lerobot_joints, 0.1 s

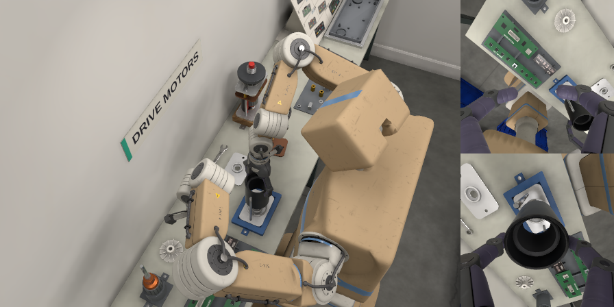R joints 122 -6 -111 109 -56 20 55, 291 -25 184, 0 3 -100, -87 49 1, 74, tips 0 -46 146, 0 44 146. L joints 143 31 -117 119 -72 39 -50, 330 237 315, 0 0 -100, 72 -69 0, 47, tips 0 32 130, 0 -32 130. Torso joints 487. Base. Camera 22 613 1388, 28 -49 -83, -89 -44 -4
{"right_j1.pos": 121.6, "right_j2.pos": -6.0, "right_j3.pos": -110.9, "right_j4.pos": 109.2, "right_j5.pos": -56.2, "right_j6.pos": 19.7, "right_j7.pos": 55.4, "right_grip.pos": 58, "right_thumb_x.pos": 0.0, "right_thumb_y.pos": -46.3, "right_thumb_z.pos": 146.1, "right_index_x.pos": 0.0, "right_index_y.pos": 44.0, "right_index_z.pos": 146.1, "left_j1.pos": 143.1, "left_j2.pos": 31.5, "left_j3.pos": -116.7, "left_j4.pos": 118.6, "left_j5.pos": -71.5, "left_j6.pos": 38.9, "left_j7.pos": -50.4, "left_grip.pos": 38, "left_thumb_x.pos": 0.0, "left_thumb_y.pos": 32.1, "left_thumb_z.pos": 130.3, "left_index_x.pos": 0.0, "left_index_y.pos": -31.9, "left_index_z.pos": 130.1, "t1.pos": 487.1, "forward.pos": 0.0, "left.pos": 0.0, "turn_left.pos": 0.0}

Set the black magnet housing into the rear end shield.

{"right_j1.pos": 117.3, "right_j2.pos": -7.4, "right_j3.pos": -113.7, "right_j4.pos": 108.8, "right_j5.pos": -55.1, "right_j6.pos": 14.8, "right_j7.pos": 55.1, "right_grip.pos": 47, "right_thumb_x.pos": 0.0, "right_thumb_y.pos": -8.5, "right_thumb_z.pos": 137.2, "right_index_x.pos": 0.0, "right_index_y.pos": -11.1, "right_index_z.pos": 125.1, "left_j1.pos": 142.9, "left_j2.pos": 31.5, "left_j3.pos": -116.7, "left_j4.pos": 118.7, "left_j5.pos": -71.4, "left_j6.pos": 38.7, "left_j7.pos": -50.2, "left_grip.pos": 38, "left_thumb_x.pos": 0.0, "left_thumb_y.pos": 32.8, "left_thumb_z.pos": 129.7, "left_index_x.pos": 0.0, "left_index_y.pos": -32.0, "left_index_z.pos": 130.1, "t1.pos": 488.8, "forward.pos": -0.1, "left.pos": 0.2, "turn_left.pos": 0.0}
